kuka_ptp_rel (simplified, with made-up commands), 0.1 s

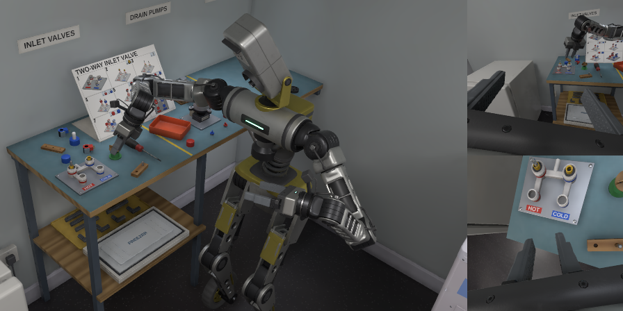R joints 60 70 -46 126 -116 108 109, 409 -354 156, 33 -29 -90, -88 -45 -18, 30. L joints 17 48 19 115 -55 75 -59, 389 229 303, 28 -96 -7, -91 -25 -33, 110. Torso joints 424. Base. Camera 1294 831 1154, -65 -50 -57, -65 75 8

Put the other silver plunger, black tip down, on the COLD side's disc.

R: PTP_REL {A1 0.02, A2 -0.17, A3 -0.09, A4 -0.23, A5 -0.12, A6 0.01, A7 -0.10}
L: PTP_REL {A1 0.16, A2 -0.01, A3 -0.25, A4 -0.21, A5 -0.06, A6 0.00, A7 -0.08}
SET_base({forward -25.6, left 0.0, turn_left 0.12})
